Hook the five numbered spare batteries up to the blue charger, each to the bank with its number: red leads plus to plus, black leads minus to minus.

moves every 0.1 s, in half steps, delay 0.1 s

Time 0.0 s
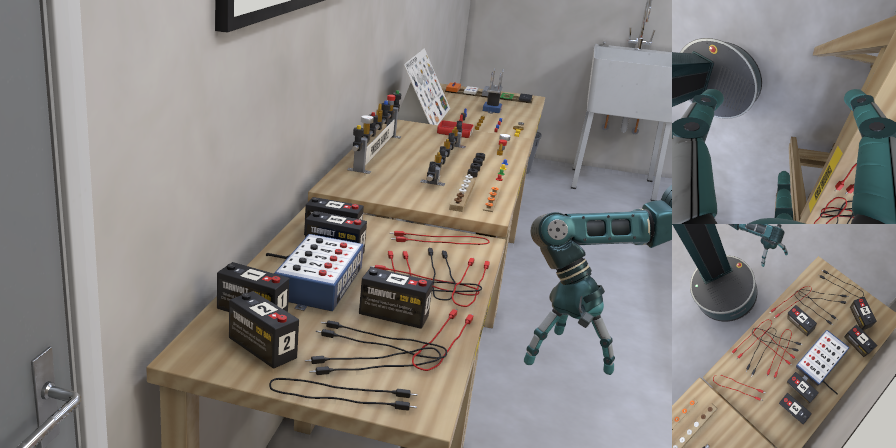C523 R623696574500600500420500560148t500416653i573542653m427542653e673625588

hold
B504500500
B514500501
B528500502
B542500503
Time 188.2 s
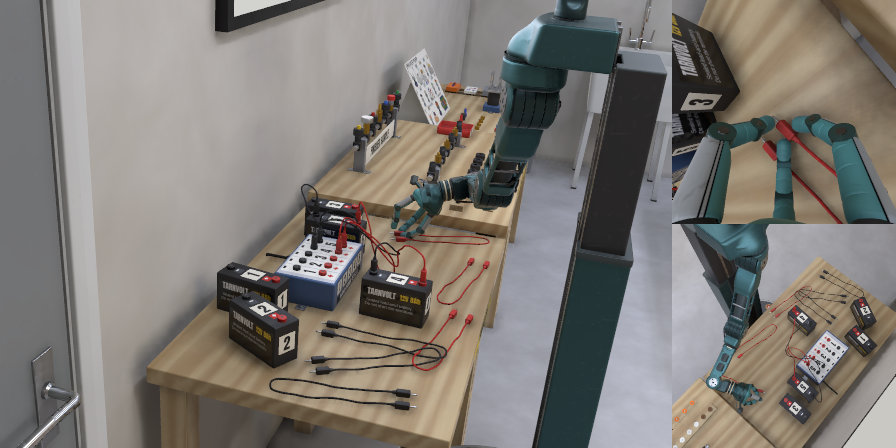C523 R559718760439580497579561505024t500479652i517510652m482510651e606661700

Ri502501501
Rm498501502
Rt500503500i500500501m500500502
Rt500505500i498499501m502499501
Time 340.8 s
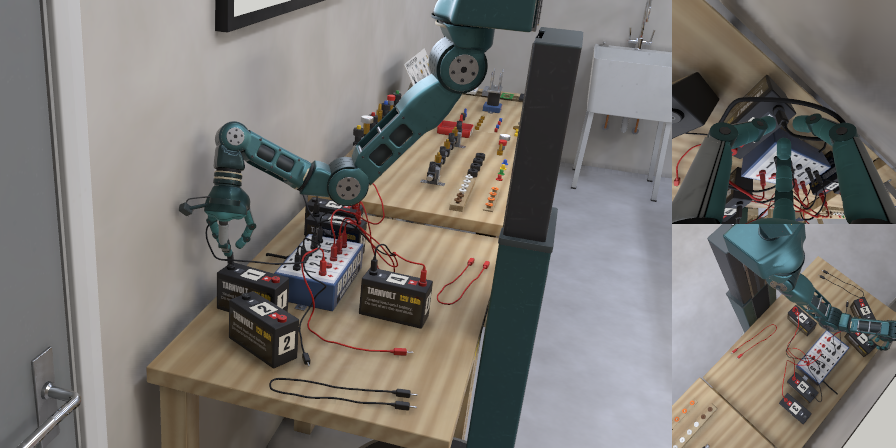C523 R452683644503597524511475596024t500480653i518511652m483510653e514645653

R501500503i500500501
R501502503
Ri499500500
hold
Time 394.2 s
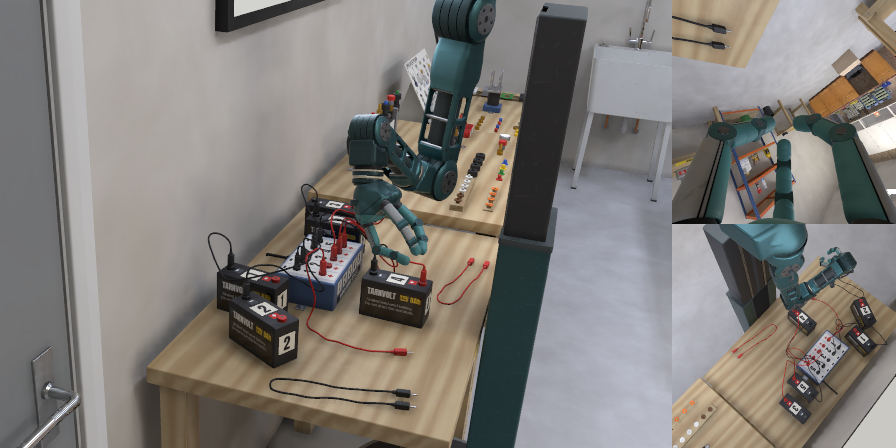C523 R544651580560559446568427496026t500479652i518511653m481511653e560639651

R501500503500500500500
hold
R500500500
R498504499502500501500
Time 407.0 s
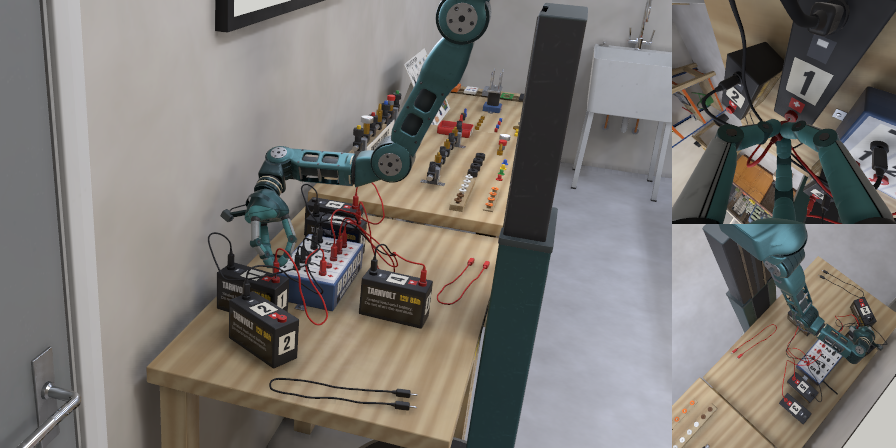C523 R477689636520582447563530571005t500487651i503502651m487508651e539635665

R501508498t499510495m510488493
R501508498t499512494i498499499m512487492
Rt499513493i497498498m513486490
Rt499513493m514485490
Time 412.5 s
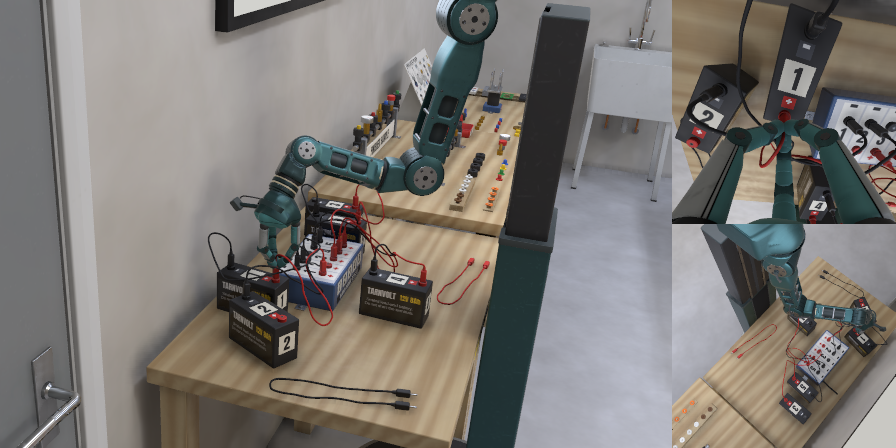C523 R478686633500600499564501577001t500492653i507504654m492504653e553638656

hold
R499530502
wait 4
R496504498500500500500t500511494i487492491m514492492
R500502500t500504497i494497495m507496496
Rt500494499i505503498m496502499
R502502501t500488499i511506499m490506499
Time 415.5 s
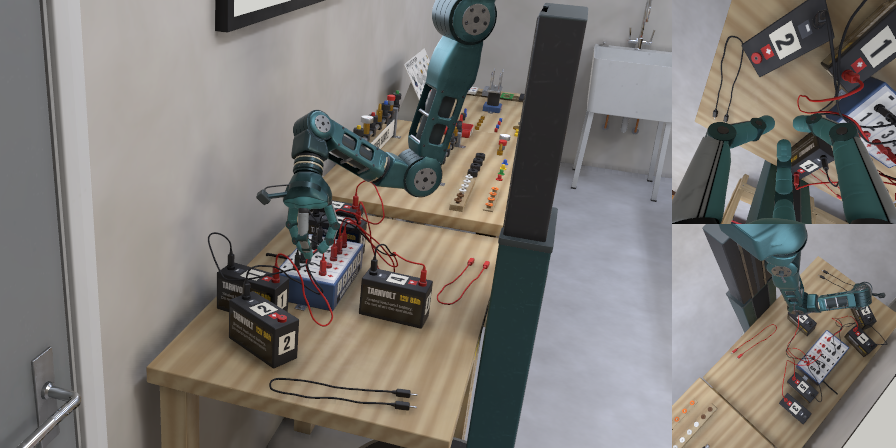C523 R501669608514598490512508599026t500478652i518511652m481511652e552638653

R571546422486446483500
R567552427488452484500
R553546443489462486500
R535530461491474492500
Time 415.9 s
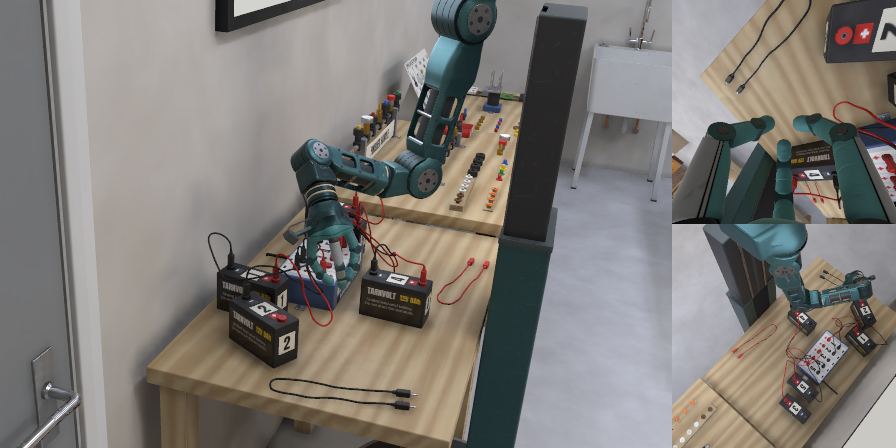C523 R515678593528595489479517596026t500478652i518511652m481511652e551637649

R517514481
hold
R502502501
hold
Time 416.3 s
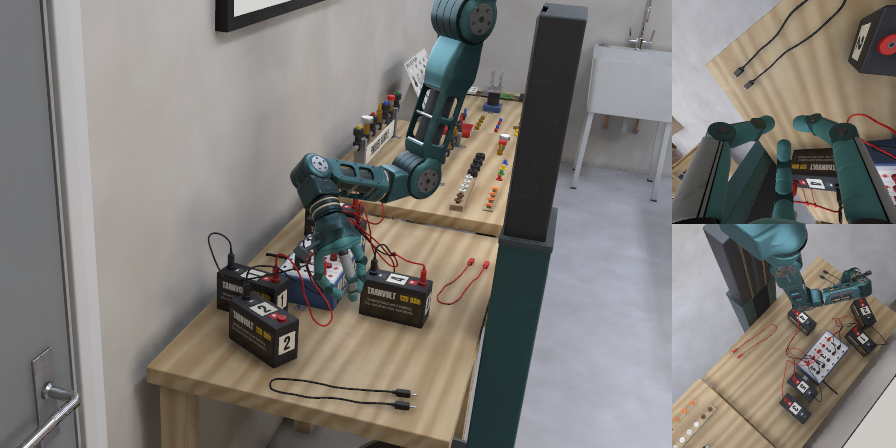C523 R517680591530595489474519595026t500478652i518511652m481511652e551637648

hold
R500510500e498510499
R500526500e498526499
R500542500e498540499
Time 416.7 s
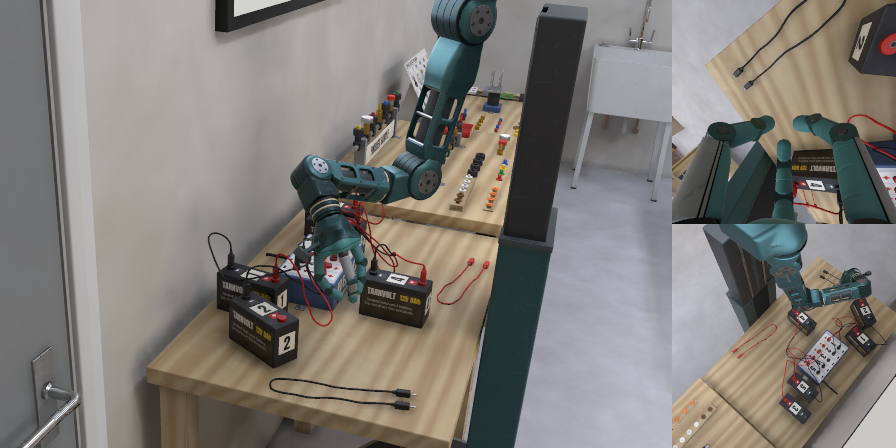C523 R517681591530595489475520595026t500478652i518511652m481511652e551638648

R500550500e498544499
R500552500e498544499
R500544500e498542499
R500528500e496540498
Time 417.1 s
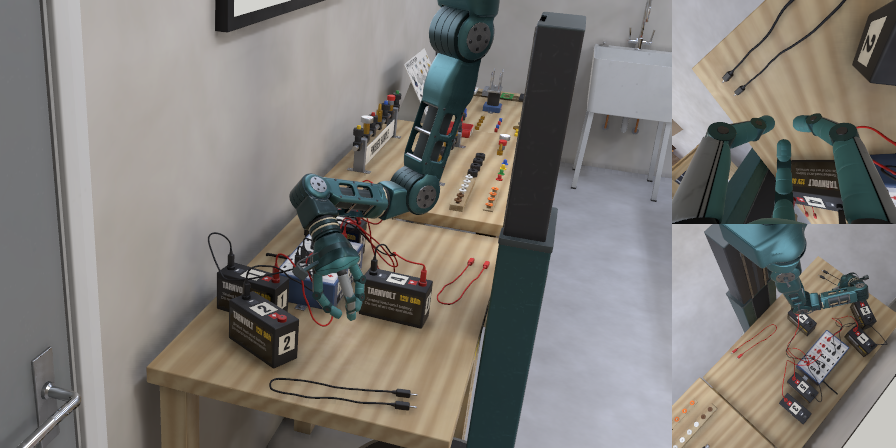C523 R517693591531595489475520595026t500478652i518511652m481511652e551649648

hold
hold
hold
hold
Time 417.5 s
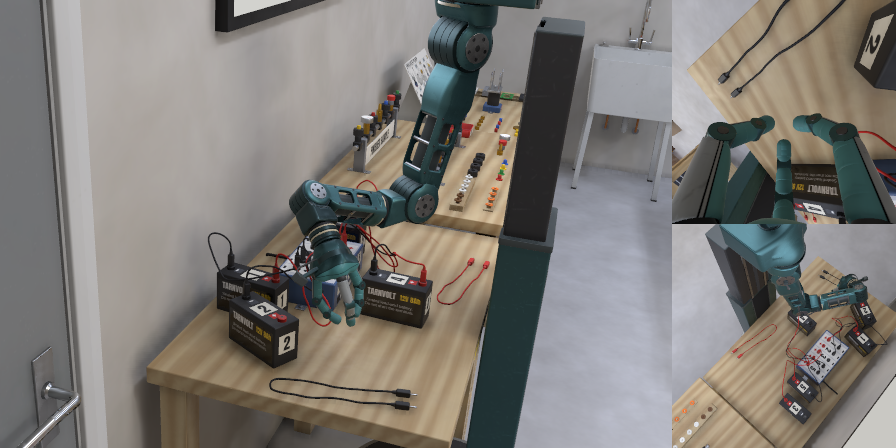C523 R517694591531595489475520595026t500478652i518511652m481511652e551651648

hold
R511510490493488497500
R524520475485478495500
R537530461474466495500
R545536452467458495500
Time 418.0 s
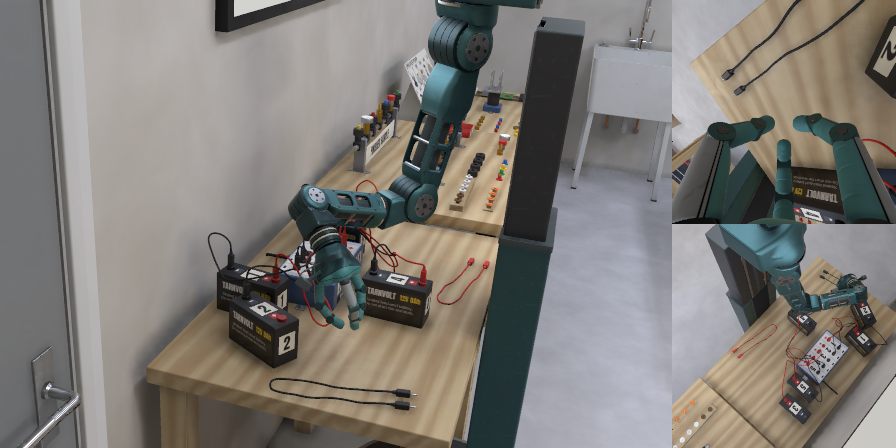C523 R520696587534593485465527590026t500478652i518511652m481511652e550651647

R551538448464454493500
R554538447464456493500
R556538446463456495500
R557536451463458495500
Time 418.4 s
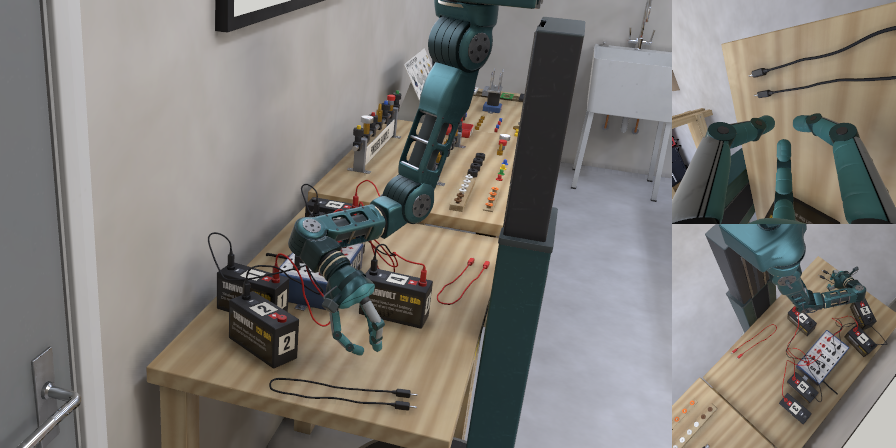C523 R531704576544586475442549565026t500478652i518511652m481511652e546649641

R545526461469466495500
R531518474479478497500
R515508487489488500500
R506502496
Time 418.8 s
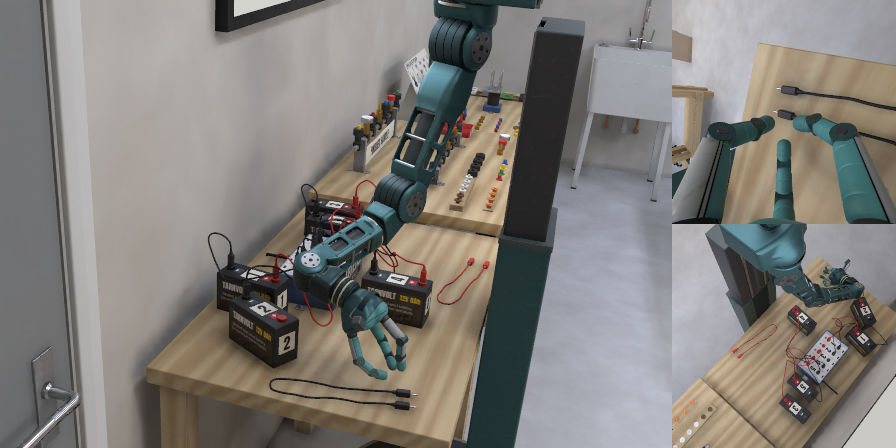C523 R539709569552580470432560543026t500478652i519511652m481511652e542646635

hold
hold
R504504500500510500500
R507506499500518500500
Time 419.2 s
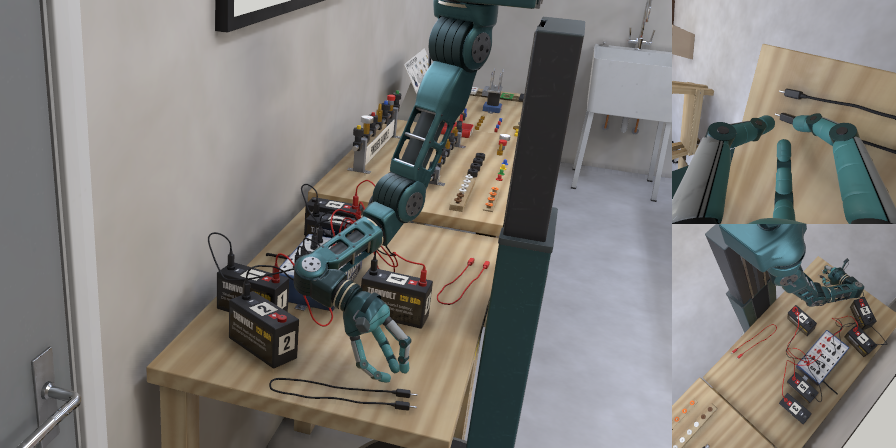C523 R540709568552580470431561540026t500478652i518511652m481511652e542646635

R511508500501522503500
R510508498499522502500
R514514493
R516522489
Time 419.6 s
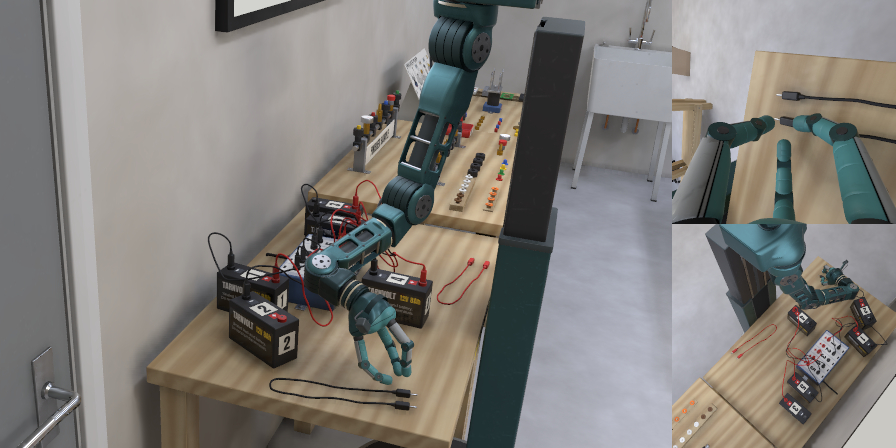C523 R542710568547580463437560549026t500478652i518511652m481511652e548649640

R515532487
R512538488
R508530492
R503518497
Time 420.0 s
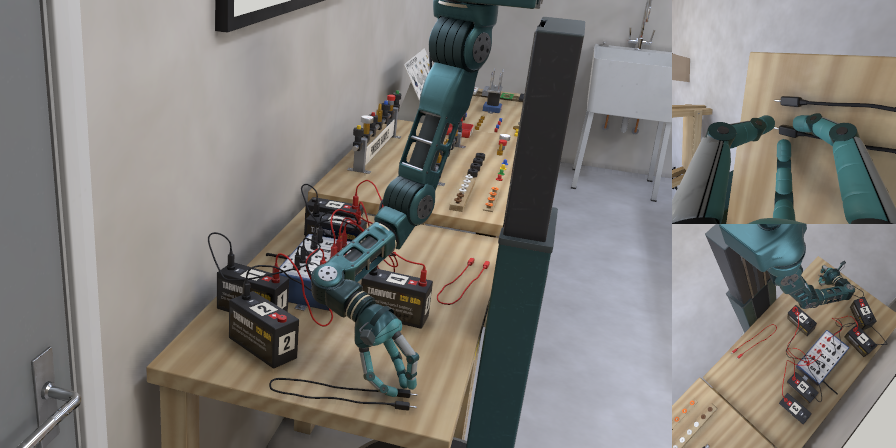C523 R545717565547580462438560550026t500478652i518511652m481511652e546648637

R501510503m500500501
hold
Ri502501502
Rm498501502
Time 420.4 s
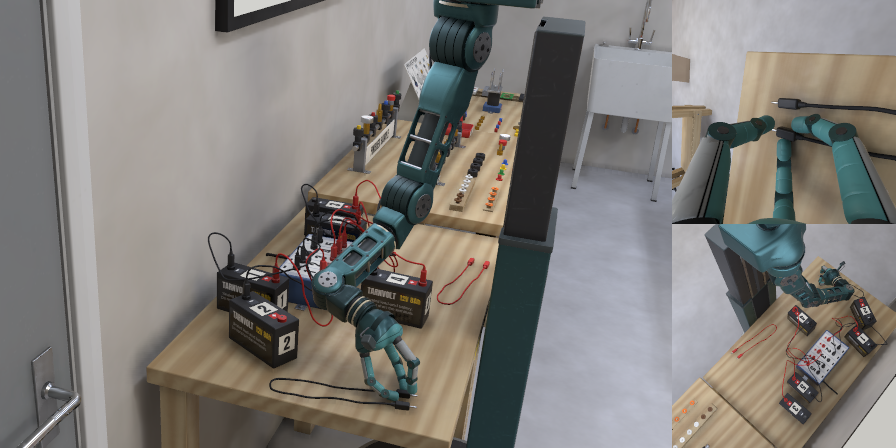C523 R545718565547580461438561550023t500478652i517510651m483510651e546648636

R502508501i503502502m497502502
Rt500504500i499500502m501500502
R502508501502500501500t500505500i498499501m502499501
Rt500505500i497499501
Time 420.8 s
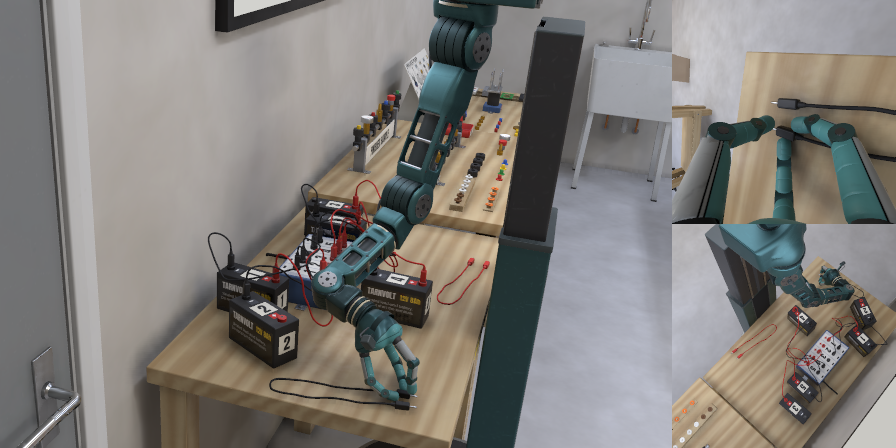C523 R545718565547580461438561550022t500479652i516509652m484509651e546648636

Rt500505500i501501501m498501501
R504508502t500505500
Rt500505500
Rt500505500i502501501
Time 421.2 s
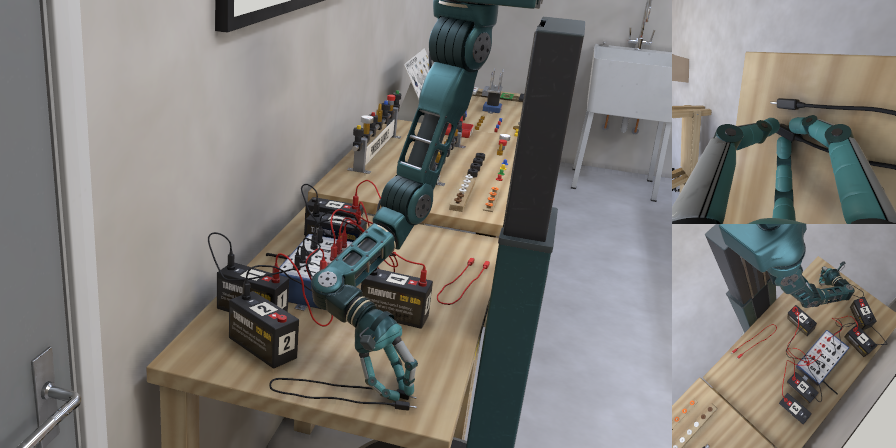C523 R545718565546580462438560550015t500486652i514508652m486508651e546648636

Rt500505500
Rt500501500i501501501m499501501
Rt500504497i495497498m504498498
Rt500505497i494497498m506497498
Rt500506497i493496497m507496497
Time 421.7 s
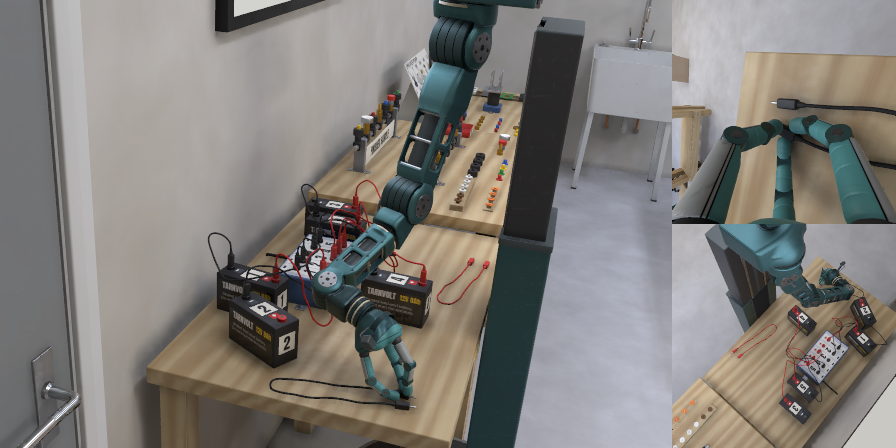C523 R545718565546580462438560550011t500490652i514508651m486508651e546648636

R504504502i493496497m507496497
R504496502t500506497i492496496m508496496
R502486501t500507497i491495496m509495496
R502474501t500507496i490495495m510494495
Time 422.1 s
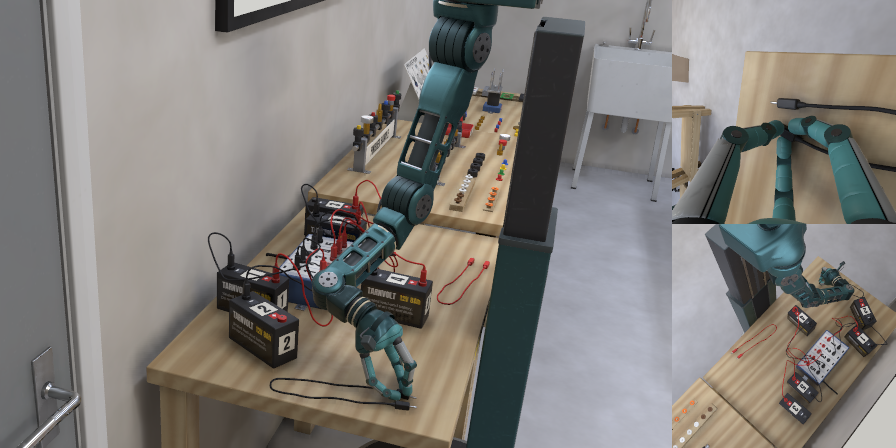C523 R545718565546580462438560550008t500493651i513507651m487508651e547649637

R500470500i489494494m512493494
R499476502t500502499i487494493m513493493
R500484500i486493492m514493492
Rt500502499i484493491m515493491
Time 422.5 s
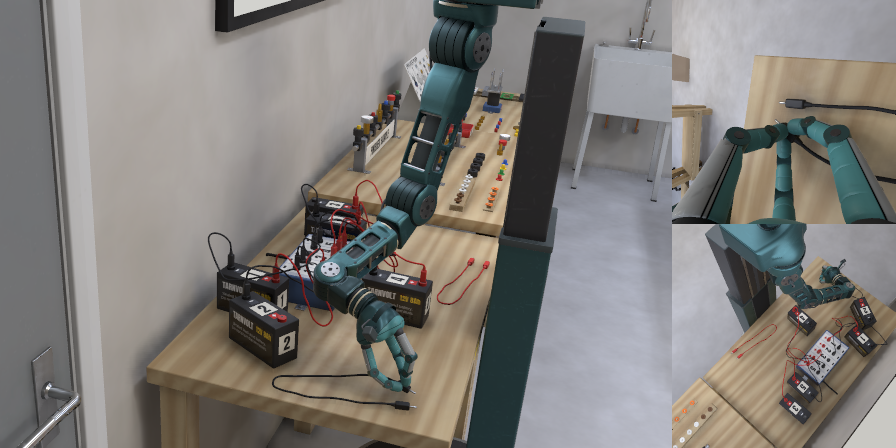C523 R545713565546580462438560550005t500497649i512507651m487507651e549649639

R500498500i484493491m516493491
Ri484493491m516493491
Ri484494491m516493491
Ri484494491m517493491
Ri483494491m517494491
R500496509t500501500i483495491m517494491
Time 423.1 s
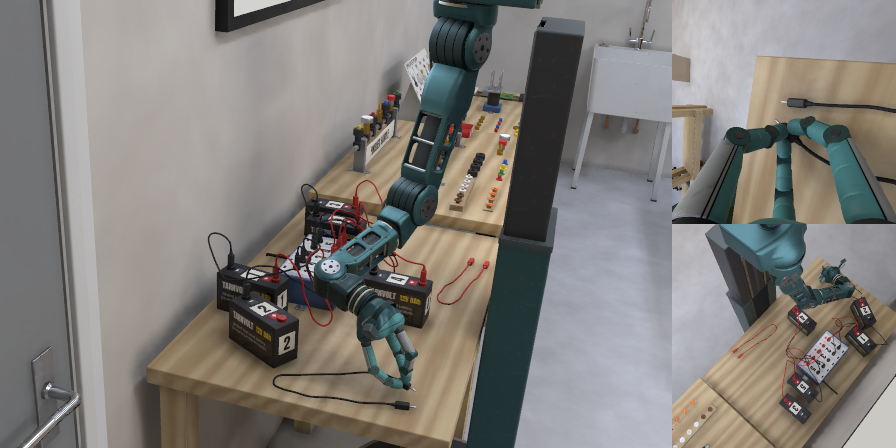C523 R545712565546580462438560550004t500497649i512507651m488507651e549650640

R501488529504500500500i483495491m517494491
R498476554506500501500i483495491m517495491
R489458576508504501500i483495490m517495490
R481444588506512501500i482495490m518495490
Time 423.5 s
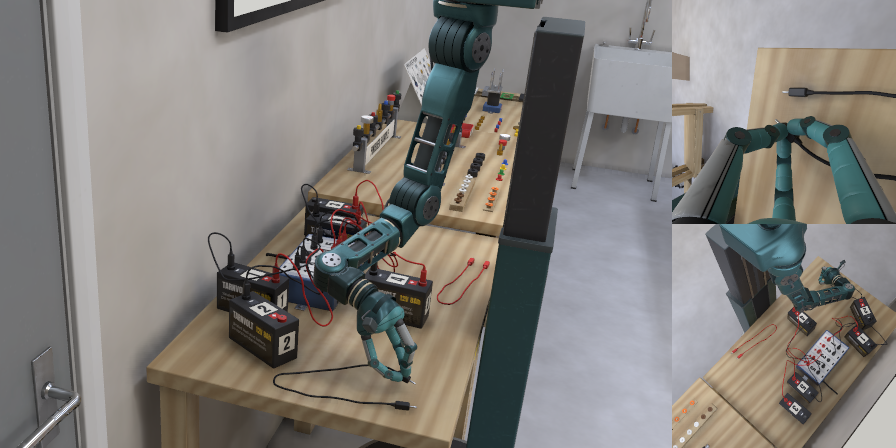C523 R545708573546581464438558552004t500497649i512507651m488507651e555652647

R479434589504518500500i482496490m518495490
R479432587504524500500t499500500i483496491m517496491
R478428584503532497500i483496491m517496491
R481428583505538493500i483496490m518496490
